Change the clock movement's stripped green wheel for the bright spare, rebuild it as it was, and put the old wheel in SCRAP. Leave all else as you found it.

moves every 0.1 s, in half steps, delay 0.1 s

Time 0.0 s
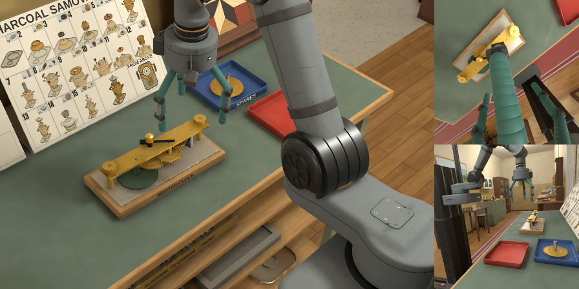C542 R497707498500600500571500570128e525602456

hold
B505500500
B517500500
B530500500
B533500500
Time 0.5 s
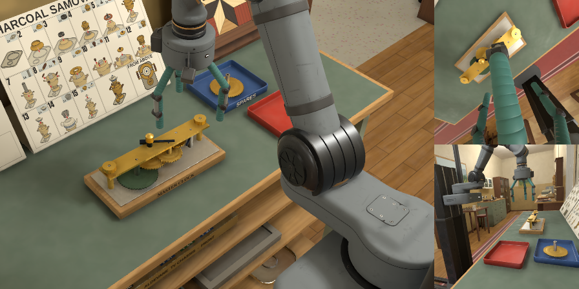C542 R493707502500600501571500570128e520602460

B524500500
hold
hold
hold
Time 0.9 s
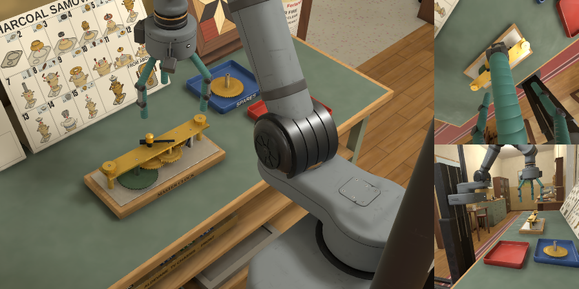C542 R489707506500600500571500570128e515602465

hold
hold
hold
hold
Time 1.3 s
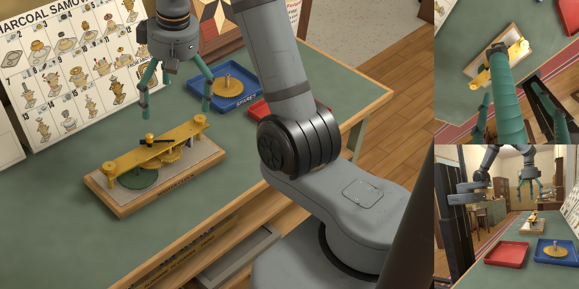C542 R488707507500600500571500570128e516602465

hold
hold
R484506494500500500460
R469510489500502500460
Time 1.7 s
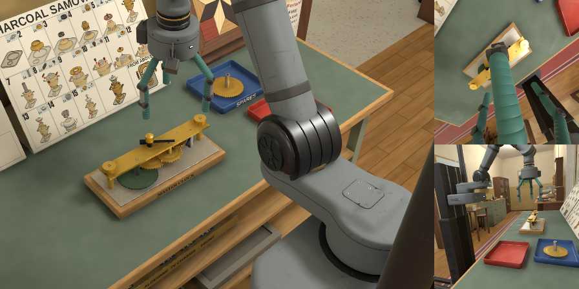C542 R487708506500600500571500570128e515603465

R453516483500502500460
R447518482500502500460
R457516486500502500460
R472508491502502501460
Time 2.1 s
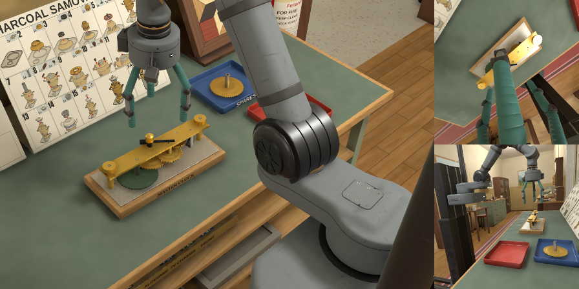C542 R477711503501600500573500569099e508606464

R489504495502502501460
R497500498500502500460
R500500500499500502460
R499500502499500502460
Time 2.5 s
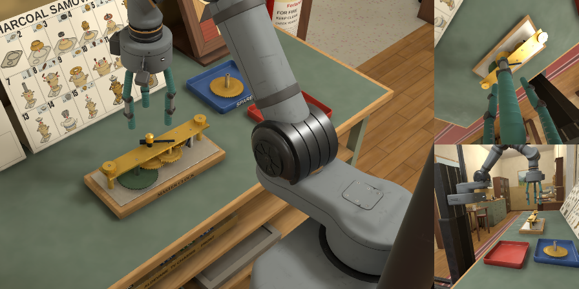C542 R476712502500600500573500568062e507606463

R502500501500500500500
hold
hold
hold
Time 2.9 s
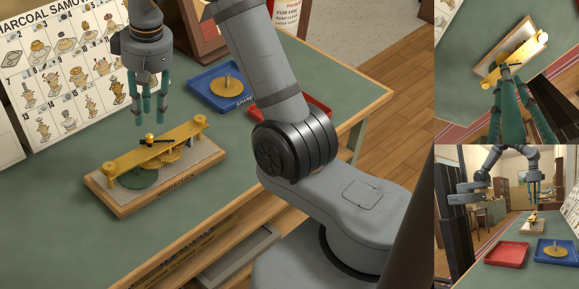C542 R476712502500600500573500568031e507606463

R502516501
R502536501
R502552501
R500558500
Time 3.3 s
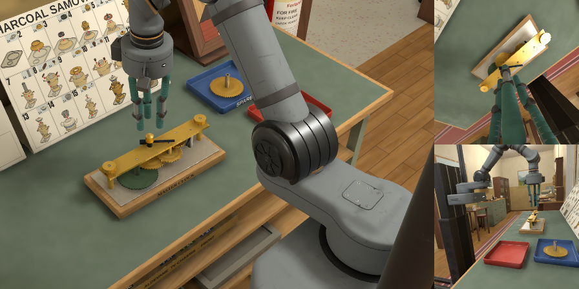C542 R476720502500600500573500568031e505609466

R500548500
R500534500502500501479
R500518500
hold
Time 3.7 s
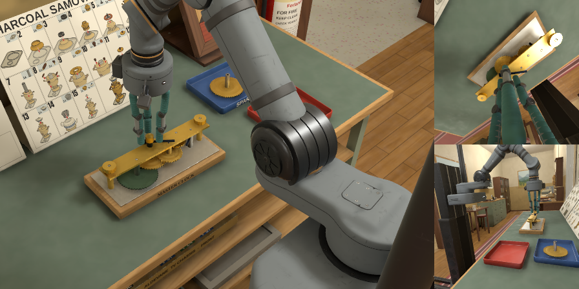C542 R476727502500600500573500568024e503613468

R500500500
hold
hold
R500496500
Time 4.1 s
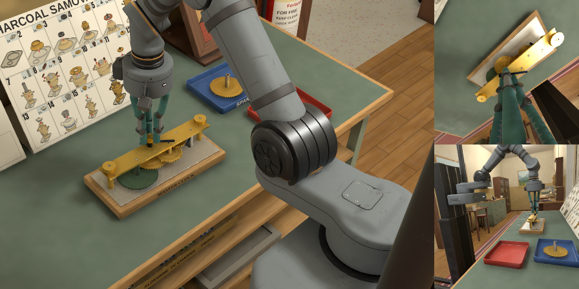C542 R476727502500600500573500568016e503613468

R499490502500500500490
R500474500
R503464499
R516466494
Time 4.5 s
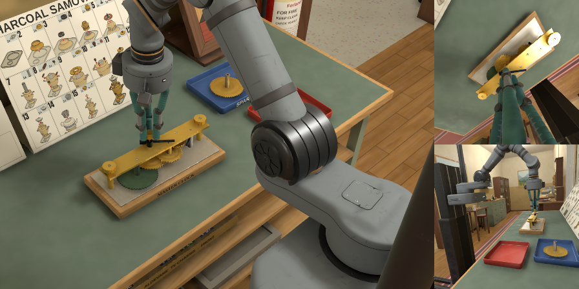C542 R476721502500600501573500568016e505610467

R536476486
R560502478
R578532470
R582554468
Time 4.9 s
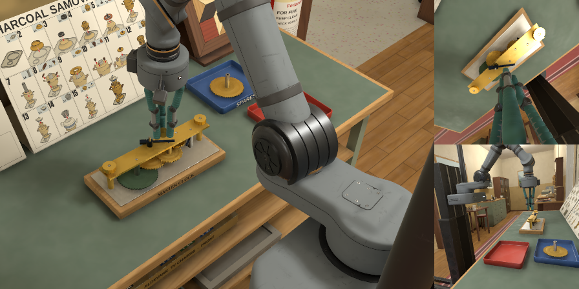C542 R488722498499600501573500568016e511605465

R582566468
R578574470
R569578472
R552570479
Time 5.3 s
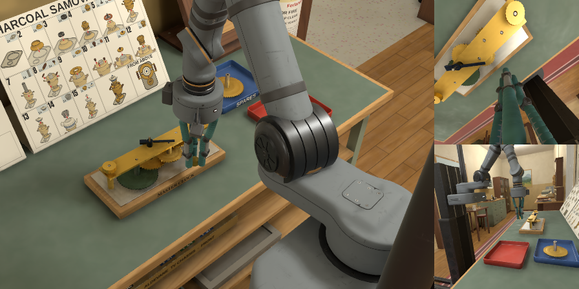C542 R505738491499600500573500568016e515609473

R533560486
R517546492
R507534497
R500522500
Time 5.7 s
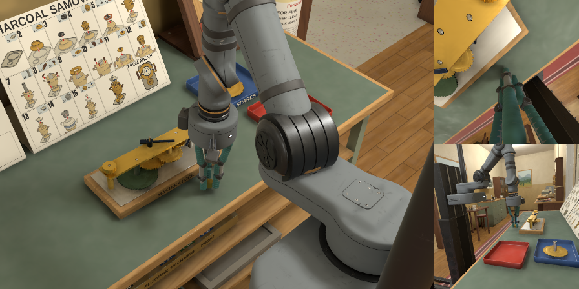C542 R509750489500600500573500568016e514617480

R500514500
R500506500
R500502500500500500500
hold
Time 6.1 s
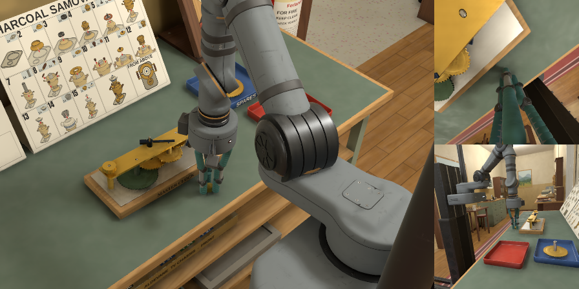C542 R509751489500600500573500568016e513618480

hold
R500500500500500500516
hold
hold
R499496502
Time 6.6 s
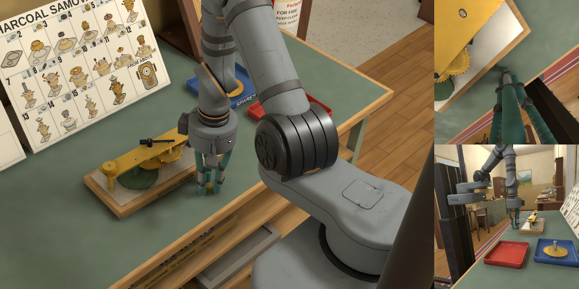C542 R509751489500600500573500568032e513618480

R500484500
R500470500
R494448501
R487430506
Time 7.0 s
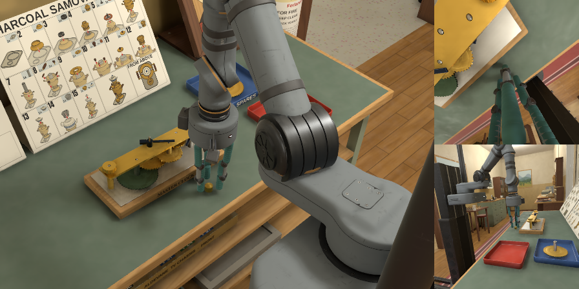C542 R509744490500600500573500568032e515613476

R466422511
R446426519
R428436524
R419448528
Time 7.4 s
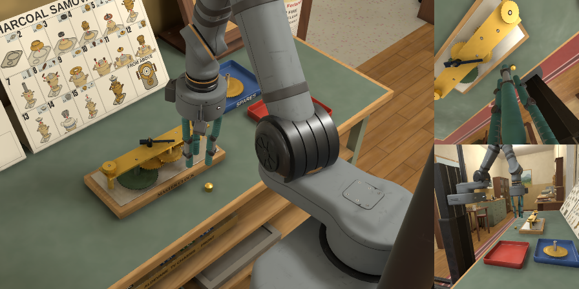C542 R499728493500600500573500568032e515604466

R414460532
R415472530
R426484525
R441492521
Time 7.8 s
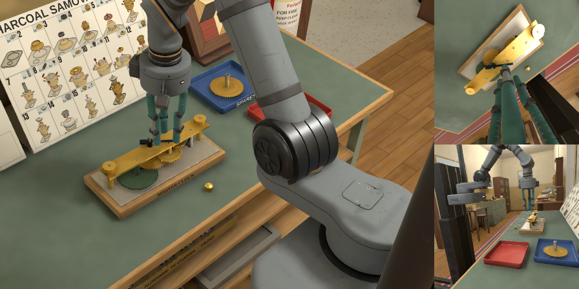C542 R481721499501600500573500568032e508607465

R461500515
R477506509
R489504505
hold
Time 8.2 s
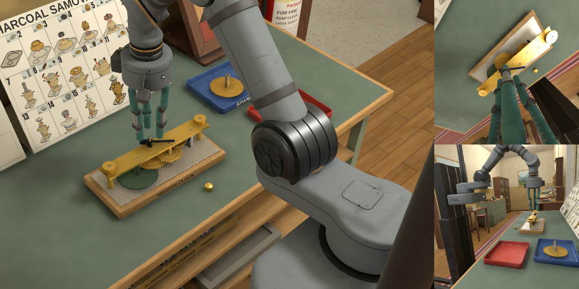C542 R475722501500600500573500568032e504610466

R500500500
hold
R500504500
R500518500500502500500
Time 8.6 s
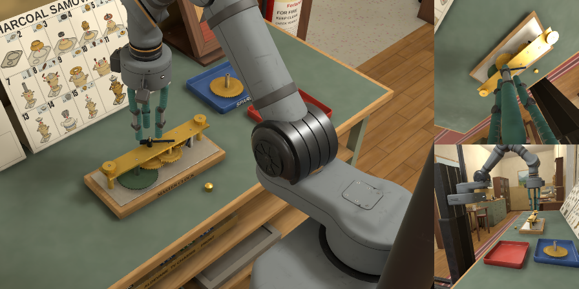C542 R475722501500600500573500568032e504610466

R500534500500504500500
R500538500500504500500
R500532500500502500480
R500518500
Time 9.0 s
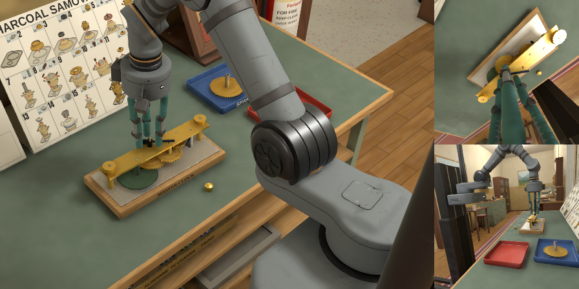C542 R475729501500600500575500566032e502614469

R500508500
hold
hold
hold
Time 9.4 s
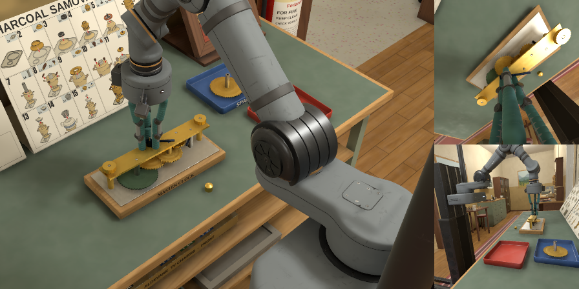C542 R475730501500600500575500566017e502615469

hold
R499496502500500500493
R500490500500500500504
R500476500
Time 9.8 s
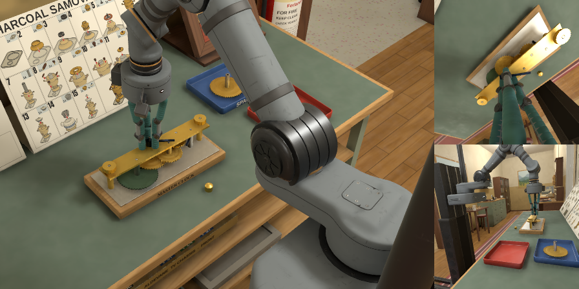C542 R475729501500600500575500566017e502614469

R500464500
R500448500
R505440503
R522456517500498500500
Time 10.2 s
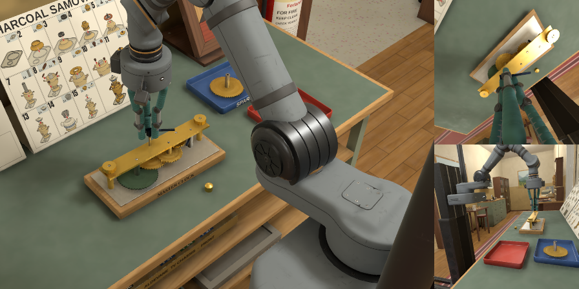C542 R476719502500600500575500566017e505609465

R543480536
R562496555
R575504567
R580510570
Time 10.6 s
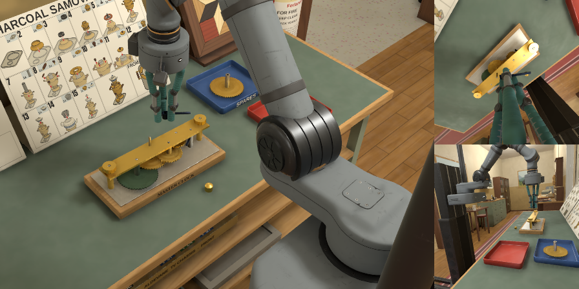C542 R488716512500600500574500567017e514608472

R580516570
R579524569
R577532568
R570546564
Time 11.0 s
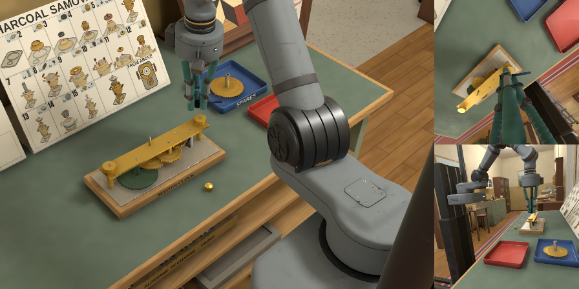C542 R505721527500600499574500567017e524613484

R563560557502498501500
R541576539
R520586521
R506580506
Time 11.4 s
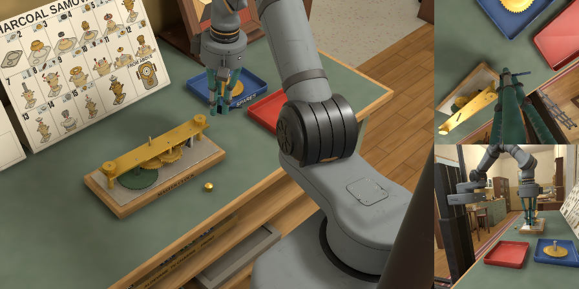C542 R515740536500600499574501568016e528625494

R500566500
R498548499
R498534499
R497522501
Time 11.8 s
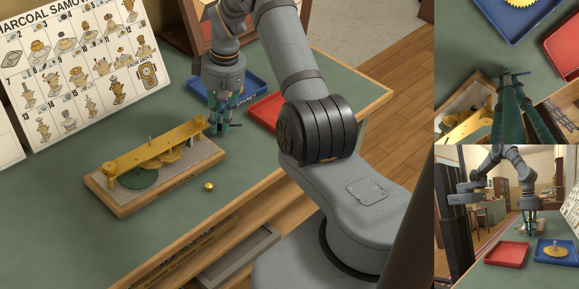C542 R515749536500600500574500568016e527632498

R500514500
R500506500
hold
hold
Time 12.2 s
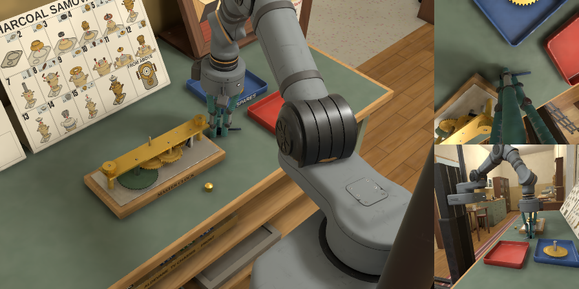C542 R515751536499600500574500568016e527633498

R500500500498498499517
hold
R500500500500500500500
R500496500
R500482500
